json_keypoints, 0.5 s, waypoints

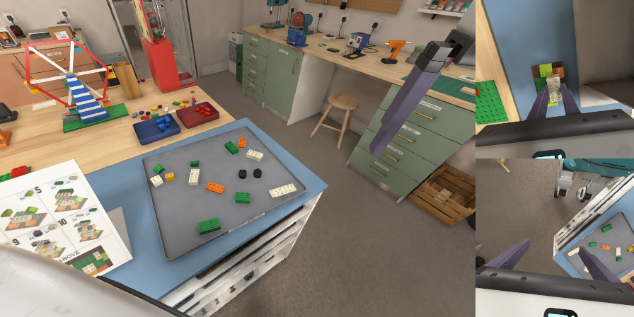R 410 -162 1187, 0 0 -100, 0 100 0, 128. L 126 764 864, 1 1 -100, -62 -79 -1, 30. Base. Head 20 45. Camera 146 28 1368, 66 24 -71, 34 -94 0
{"right": {"points": [410.4, -162.0, 1307.2, 410.3, -236.0, 1187.2, 410.4, -88.0, 1187.1]}, "left": {"points": [125.5, 763.3, 984.0, 110.8, 744.2, 863.8, 141.8, 784.0, 864.3]}, "base": [0.0, 0.0, 0.000], "head": [0.348, 0.787]}

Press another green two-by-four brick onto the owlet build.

{"right": {"points": [410.3, -162.3, 1307.6, 410.3, -236.2, 1187.6, 410.3, -88.2, 1187.7]}, "left": {"points": [125.0, 763.0, 990.2, 106.3, 738.9, 869.9, 145.2, 788.5, 870.5]}, "base": [-0.1, -0.1, 0.000], "head": [0.345, 0.786]}
